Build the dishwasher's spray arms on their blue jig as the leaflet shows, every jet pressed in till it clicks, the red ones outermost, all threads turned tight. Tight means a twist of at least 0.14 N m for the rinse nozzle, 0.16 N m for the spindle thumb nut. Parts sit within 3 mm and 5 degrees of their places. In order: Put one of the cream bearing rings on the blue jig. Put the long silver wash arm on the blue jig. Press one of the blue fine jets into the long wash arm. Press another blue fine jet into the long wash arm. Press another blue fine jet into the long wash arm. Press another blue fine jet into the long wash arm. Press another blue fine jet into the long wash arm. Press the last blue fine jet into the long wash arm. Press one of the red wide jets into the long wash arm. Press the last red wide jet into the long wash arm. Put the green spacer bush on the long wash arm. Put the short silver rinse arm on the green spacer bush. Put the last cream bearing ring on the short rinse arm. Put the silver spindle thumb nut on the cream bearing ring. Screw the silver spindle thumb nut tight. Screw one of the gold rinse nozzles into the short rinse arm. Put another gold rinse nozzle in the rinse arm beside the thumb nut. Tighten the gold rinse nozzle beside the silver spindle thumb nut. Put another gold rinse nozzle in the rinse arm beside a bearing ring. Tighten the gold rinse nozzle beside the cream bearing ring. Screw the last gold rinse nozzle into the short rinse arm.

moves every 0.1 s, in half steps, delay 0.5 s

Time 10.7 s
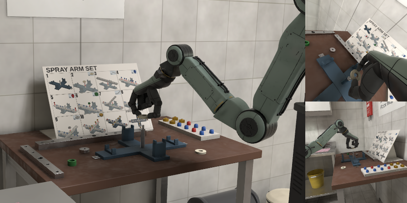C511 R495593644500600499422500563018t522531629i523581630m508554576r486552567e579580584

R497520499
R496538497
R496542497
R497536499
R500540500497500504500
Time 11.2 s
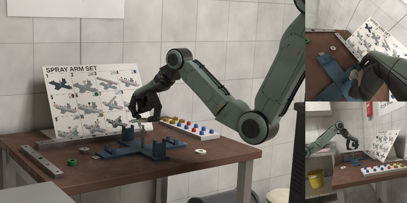C511 R495595644500600500422500563018t522531629i523581630m508554576r486552567e580581583

R503546501494500505500
R503554501493500508500
R501560502493500508500
R500550500494500505500
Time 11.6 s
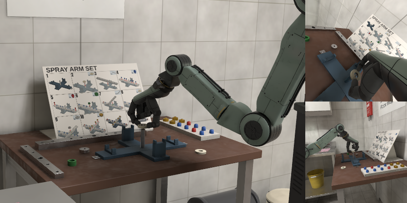C511 R495601644500600500422500563018t522531629i523581630m508554576r486552567e582582581

R500532500
R502516499
R502506499
hold
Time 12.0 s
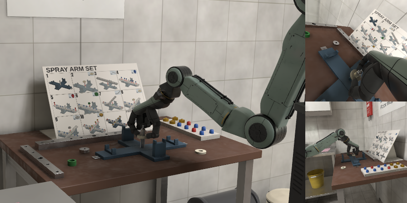C511 R495612644497600496422500563018t522531629i523581631m508554576r486552567e585583579

hold
Rt501503499i501496498
Rt500501500i500499500
Rt500499500i500501500
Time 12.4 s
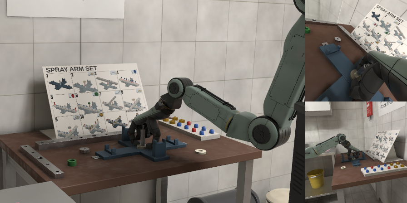C511 R495619644494600493422500563018t522531628i523581630m508554576r486552567e587584578

hold
Rt500498500i500501500
R500502500t500498500i500501500
Rt499494501i499506500m500500501r500500501
Rt499492501i499509500m500499506r500498505
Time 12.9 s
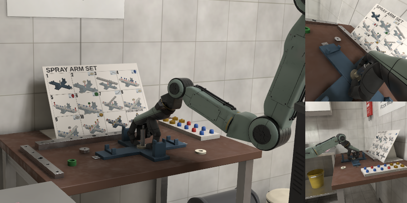C511 R495619644494600493422500563019t523531628i523582630m508554576r486552567e588584578

Ri498509500m500500507r500499506
Rt500496500m500500507r500499506
Rt500498500m500500506r501499506
Ri500501501m500499505r501498505
R500492500m500499504r501498504
R500476500i500500501m500499503
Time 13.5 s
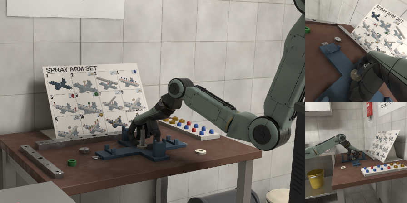C511 R495619644494600493422500563027t522525629i522588630m508554578r486552569e588584578

R500456500t500502500i500498500
R500438500i500497500
R500430500
R500428500
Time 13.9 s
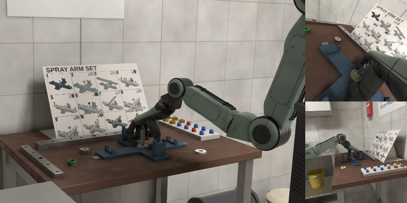C511 R495619644494600493422500563033t522521629i522592630m508553587r487549577e588584578

R500438500
R501454502
R501472502
R500488500
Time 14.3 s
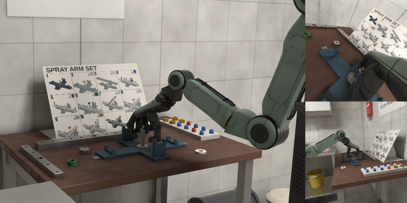C511 R495611644494600494422500563031t522522629i522591631m508552590r487548579e586583579

hold
hold
hold
Rt500500501i500501502m500500501
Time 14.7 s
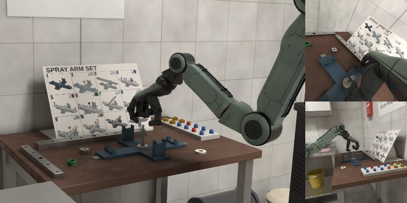C511 R495597644494600494422499563029t522523629i522590631m508552590r487548579e582581583

Rt501495509i500508511m499501513
Rt501483518i503521518m499511537
Rt499472517i504529515m499545554
Rt500472509i506524506m501569543
Rt498482501i505508501m502559520
Rt498492499i505503499m501528502
